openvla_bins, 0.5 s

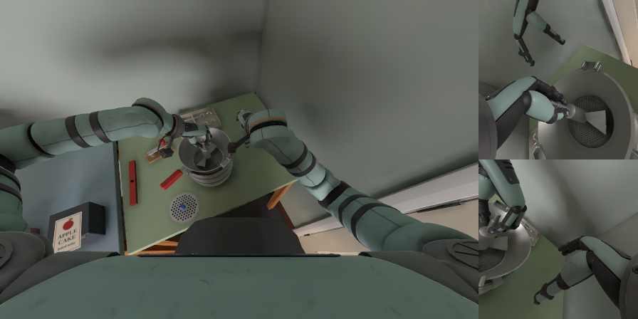R 12 -91 518, -6 31 95, -26 -92 29, 81, tips 13 -10 103, 18 89 104, 3 90 105. L -123 -51 548, 3 46 89, -87 45 -21, 4, tips 13 -30 104, 21 -47 105, 5 -48 105. Base. Camera 640, 0 -49 -87

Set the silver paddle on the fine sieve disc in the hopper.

128 128 128 128 128 128 255 128 128 128 128 128 128 128 128 128 128 135 139 128 128 128 0 128 128 128 128 128 128 128 128 128 128 128 128
